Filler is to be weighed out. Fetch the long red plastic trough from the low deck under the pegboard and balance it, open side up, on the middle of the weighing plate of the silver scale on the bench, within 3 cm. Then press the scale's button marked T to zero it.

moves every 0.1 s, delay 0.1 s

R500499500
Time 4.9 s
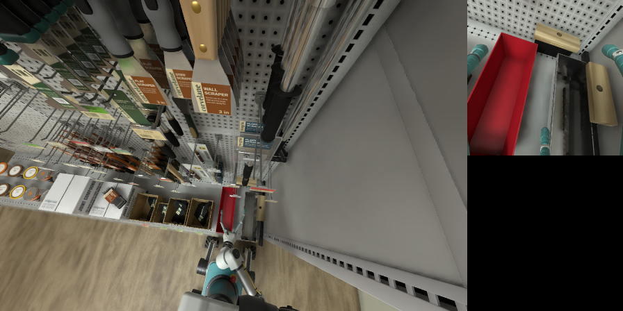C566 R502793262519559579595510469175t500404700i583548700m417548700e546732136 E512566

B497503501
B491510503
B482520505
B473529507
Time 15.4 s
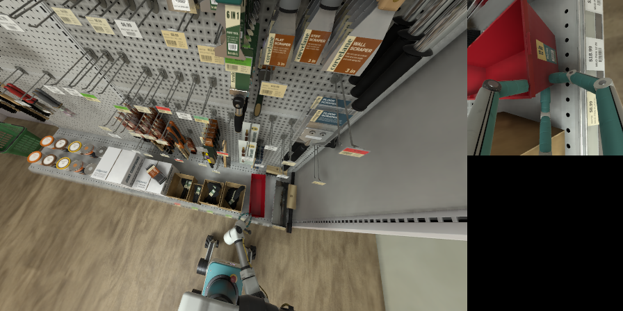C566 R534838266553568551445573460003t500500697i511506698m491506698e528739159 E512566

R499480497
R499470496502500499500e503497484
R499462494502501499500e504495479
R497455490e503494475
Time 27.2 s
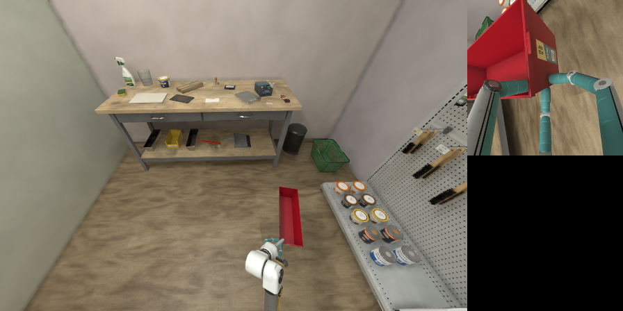C545 R566732319557568546440573467003t500499698i510507698m491506698e535738216 E505545

R519436537501502500500e503463563
R518435536502503500500e491459560
R517435535502503499500e489456556
R516434534e494453554
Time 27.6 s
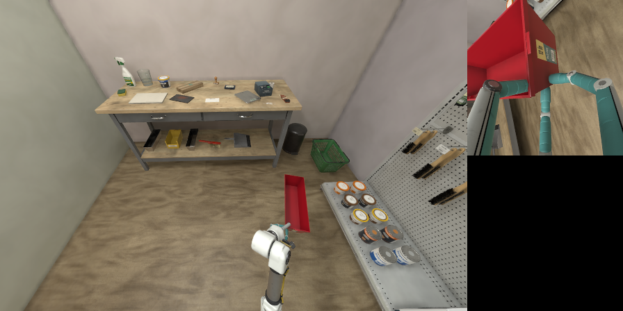C545 R572713331558568544439573469003t500499698i510506698m492506698e533726235 E505545

R516433533502502499500e503450552
R515433531502502499500e508447550
R514432530502502499500e509444547
R513431529502502499500e510441544
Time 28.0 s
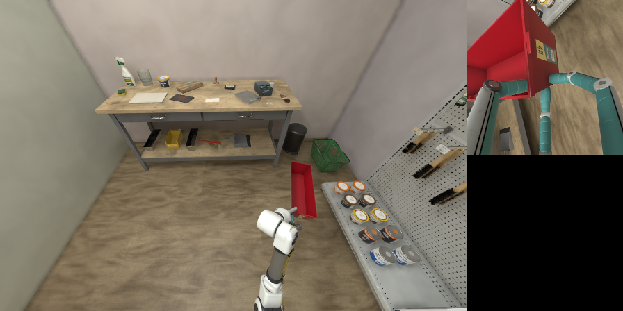C545 R578693341559568543438573470003t500499698i510506698m492506698e535710251 E505545

R513430528501502499500e510439541
R512429527502502499500e510436538
R511428525502502499500e509434534
R510428523502502499500t500512495i473488487m524485488e509432530
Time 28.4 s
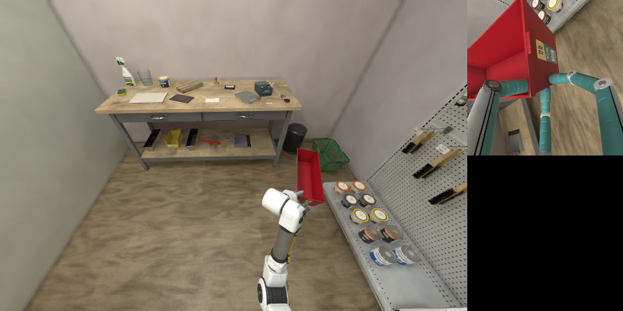C545 R582672351560568541437572472003t500499698i510506698m492506698e537691263 E505545

R508427521502502500500e508428526
R507427520502502500500e508426521
R506426518502502499500e508424517
R505427516502502499500e508423512
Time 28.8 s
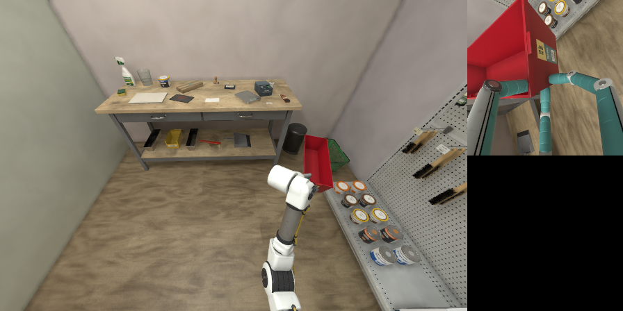C545 R585651358561569539436572474002t500499698i510506698m491505698e540668270 E505545

R503433513e507427507
R502441511502501499500e506434503
R501455507e505449501
R500468504e504464500
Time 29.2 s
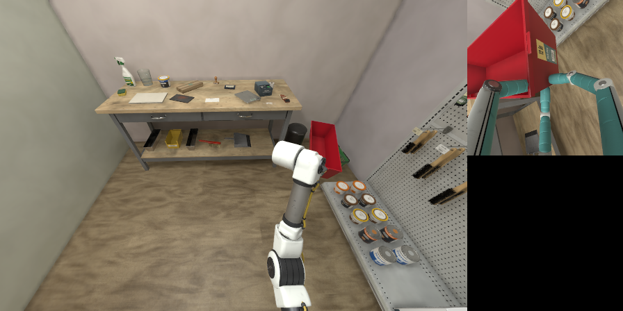C545 R587631363562569538435572475002t500499698i510506698m491505698e542646272 E505545

Ri474488488m524486488e503479499
R499489500
hold
hold
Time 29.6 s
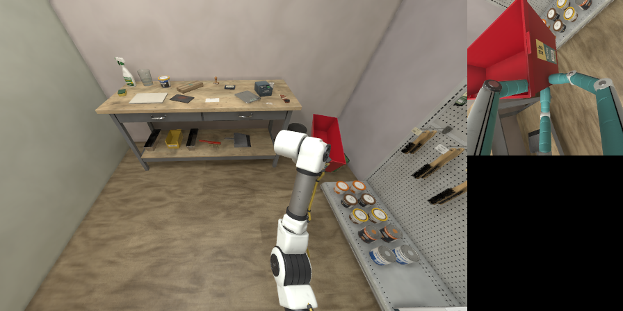C545 R587626365562568538435572475002t500499698i510506698m491506698e542642272 E505545

hold
hold
hold
R498498498
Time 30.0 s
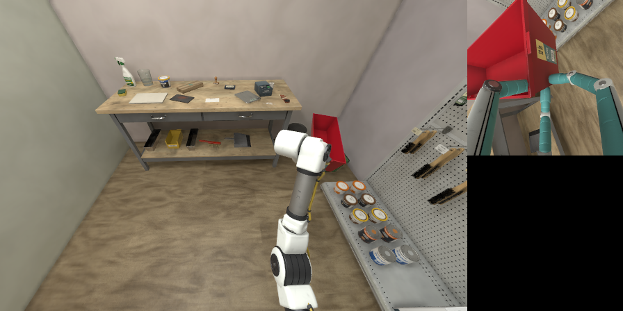C545 R587626365562568539436572475002t500499698i510506698m491506698e542642272 E505545

R498498497
hold
hold
R498498498i475487488
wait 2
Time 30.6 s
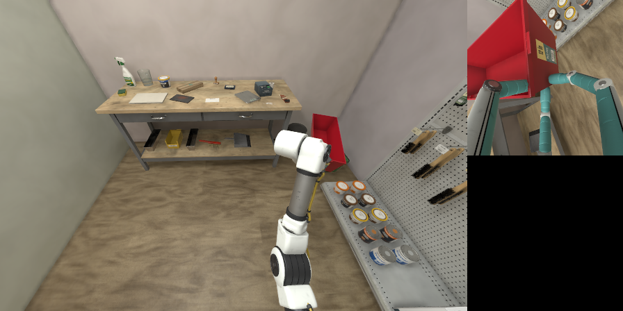C545 R587626364562568539436572475002t500499698i510506698m491506698e542642272 E505545

B501500500
B505500501
B511501502
R499499500500501499500 B517502503
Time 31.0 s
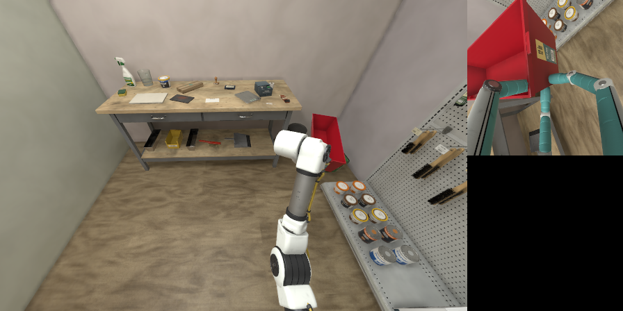C545 R587625364562568539436572476002t500499698i510506698m491505698e542642273 E505545

B522503503
B528503504
R498497498 B533504505
B538504506
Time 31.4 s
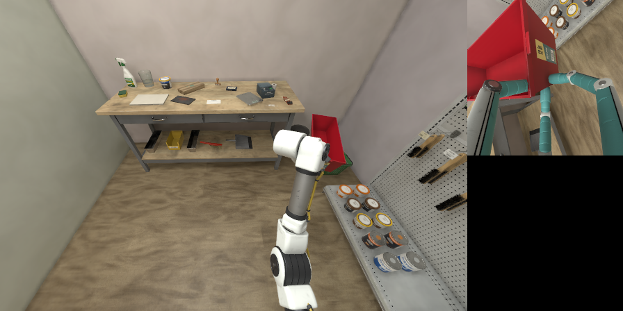C545 R587626365562568538436572475002t500499698i510506698m491505698e541642274 E505545

B543505507
B548506507
B552506508
B556506509
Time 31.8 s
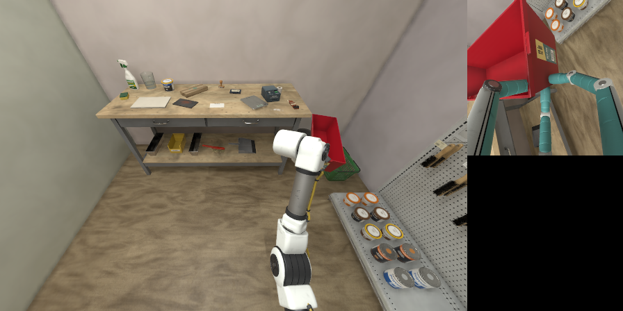C545 R586626364562568538435572475002t500499698i510506698m492506698e541641275 E505545

B560507510
B563508510
B565508510
B567508510
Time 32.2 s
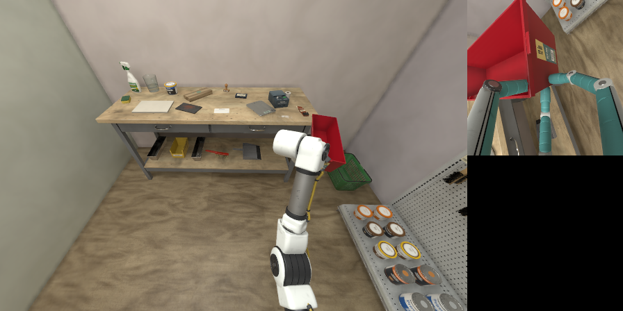C545 R586626364562568538435572475002t500499698i510506698m491505698e541641276 E505545

B570508511
B572509511
B572509511
B573509511
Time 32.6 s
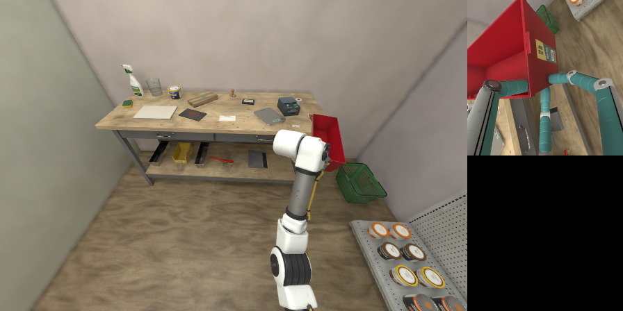C545 R586626364562568538435572475002t500499698i510506698m492506698e541641276 E505545

B573509512
B573509512
B572509511
B571508511
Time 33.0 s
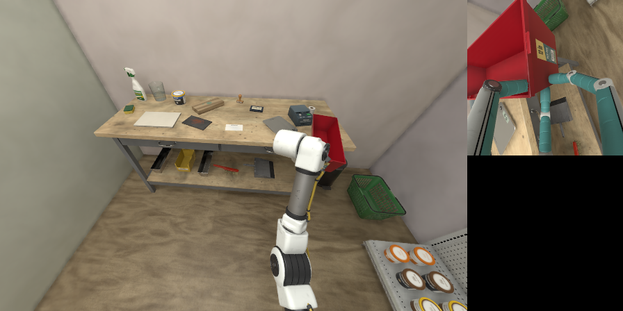C545 R586626364562568538436572475002t500499698i510506698m492506698e541641276 E505545

B569508511
B567508511
Ri476486489m523485488 B565508510
B562508509
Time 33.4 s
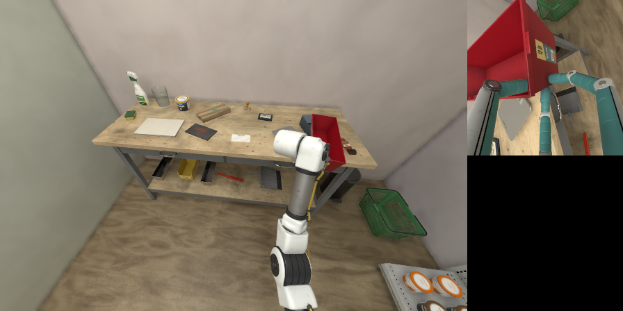C545 R587626364562568538435572475002t500499698i510506698m492506698e541641275 E505545

B558507509
B554506509
B550506508
B546506507
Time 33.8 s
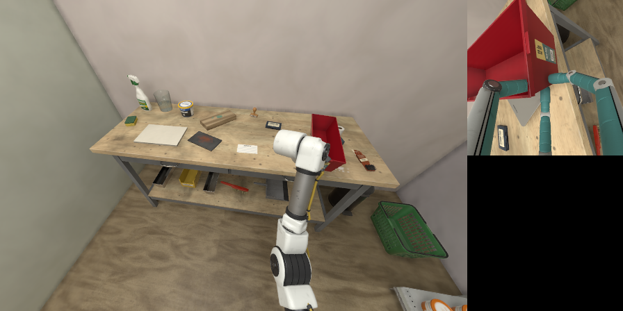C545 R587626364562568538436572475002t500499698i510506698m491505698e541641274 E505545

B542505506
B537504506
B532503505
B526503504
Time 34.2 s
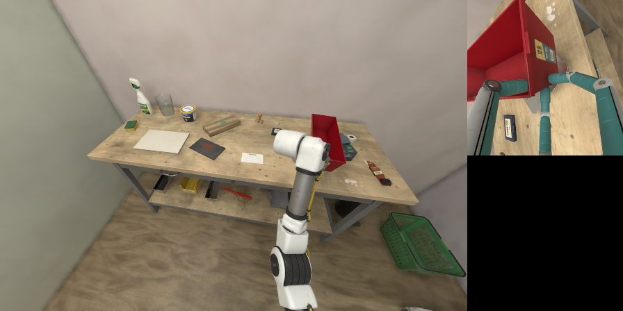C546 R587626364562568538436572475002t500499698i510506698m491505698e542641273 E505545

B520503503
B515502503
B509501502
B504500501
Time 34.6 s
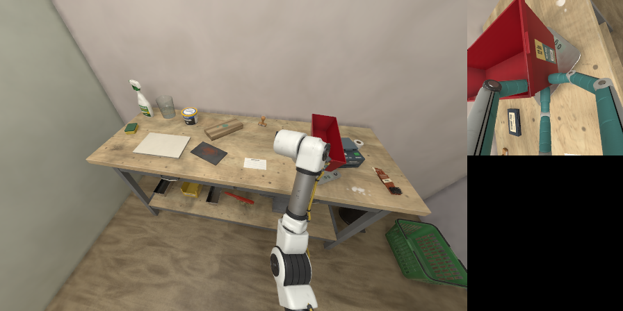C545 R587626364562568538436572475002t500499698i510506698m491505698e542641272 E505545

hold
hold
hold
hold
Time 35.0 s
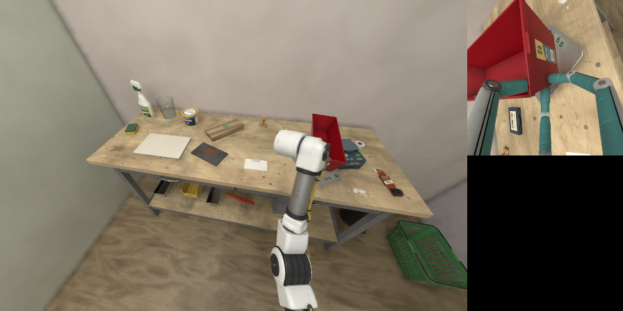C545 R587626364562568538435572475002t500499698i510506698m491505698e542642272 E505545

hold
R499503496
R499509494
R500520491501501500500
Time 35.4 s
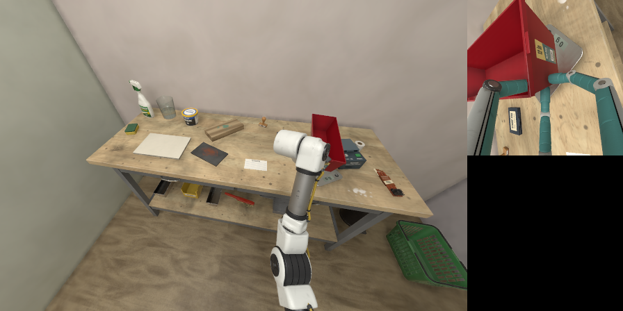C545 R587626364562568538436572475002t500499698i510505698m491505698e542643272 E505545

R500529489501501501500t500513494i476487489
R500535489
R500538491e500544499
R500538493501501500500e501541497
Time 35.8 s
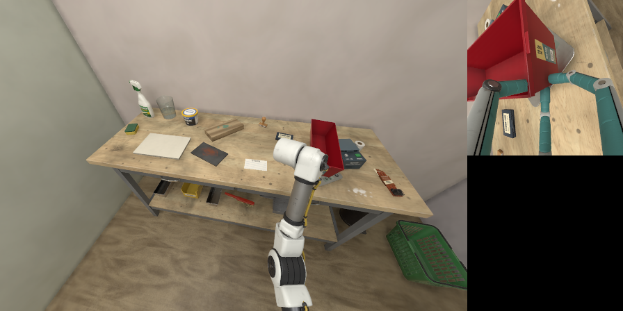C545 R587636361562569538434572476002t500499698i510505698m491505698e541656272 E505545

R499536495e501536497
R499531497
R499525498
R499519499
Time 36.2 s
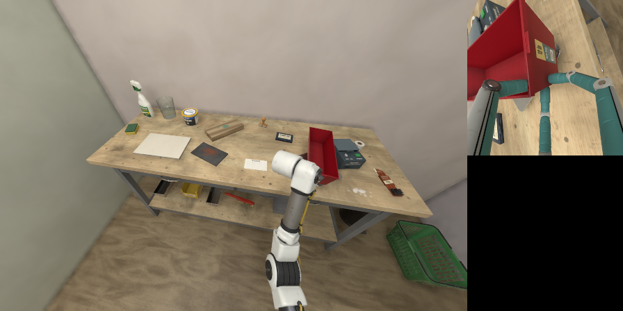C545 R587647360561569537434571476002t500499698i510505698m491505698e541666271 E505545

R499514498
R499510498
R499507499
hold
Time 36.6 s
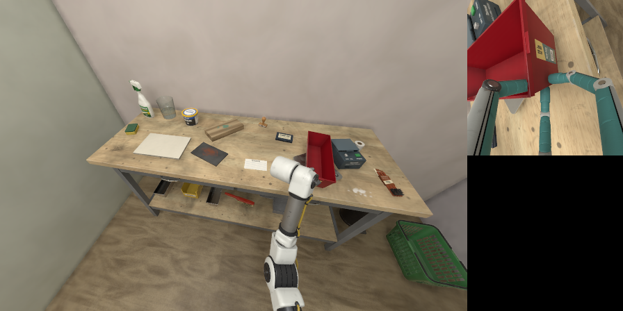C545 R587653360561570537434571476002t500499698i510505698m491505698e540670270 E505545

hold
hold
hold
hold
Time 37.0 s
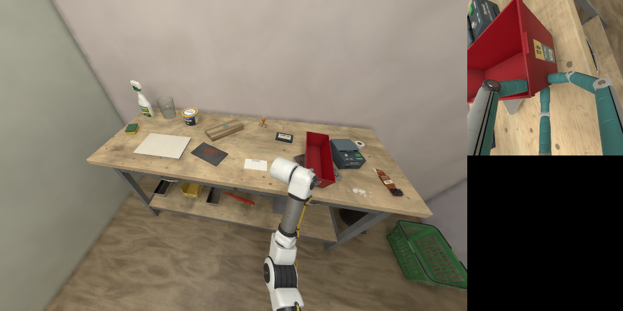C545 R587654360562569537434571477002t500498698i510505698m491505698e540670271 E505545

R499499499500500500500t500507497i488494495m512492495
Rt500501500i500500501m500500501
Rt500499500i501501500m499501500
Rt500499500i501501500m499501500
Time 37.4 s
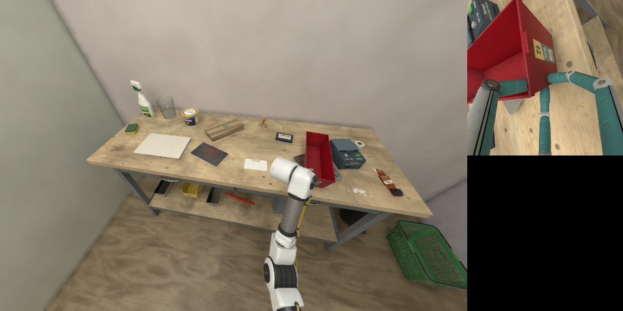C545 R587654361562570537434571476005t500497698i511505699m490505698e540670271 E505545

Rt500498499i501501499m499501499
Rt500498500i502502500m498501500
Rt500486500i508505500m492505500
Rt500478501i511507501m488507501
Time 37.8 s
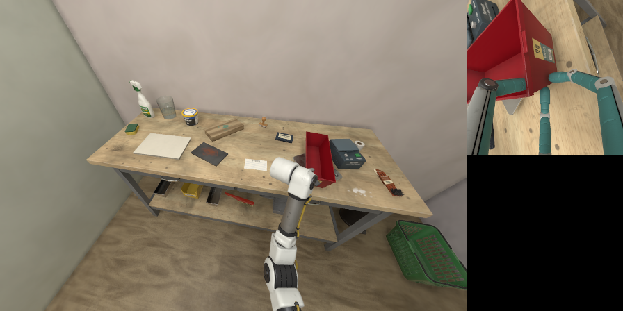C545 R587654361562570537434571476010t500494698i513507698m488506698e540670271 E505545

Rt500483501
Rt500494501i503503501m496502501
R498496498i499500501m500500501
R496492497t500502500i498499500
